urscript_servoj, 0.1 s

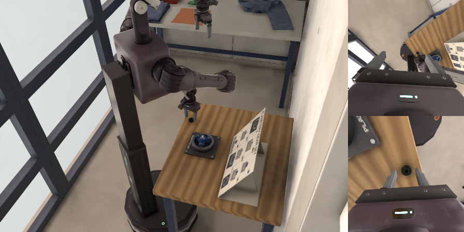R joints 68 8 -116 97 -63 -26 -29, 287 8 40, 0 0 -100, -45 89 0, 51. L joints 144 26 -129 98 -75 45 151, 485 164 480, 0 0 -100, 0 -100 0, 110. Torso joints 913. Base. Camera -434 -1274 1428, 31 66 -68, 87 -49 -7
servoj([1.1797, 0.1406, -2.0258, 1.6920, -1.1073, -0.4457, -0.4974]) # right
rq_move(136) # right
servoj([2.5202, 0.4610, -2.2456, 1.7066, -1.3127, 0.7882, 2.6285]) # left
rq_move(0) # left
set_torso([0.913])
set_base([0.000, 0.000, 0.0000])

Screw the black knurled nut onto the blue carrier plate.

servoj([1.1698, 0.1354, -2.0326, 1.6670, -1.0915, -0.4447, -0.5168]) # right
set_base([0.000, 0.000, 0.0003])
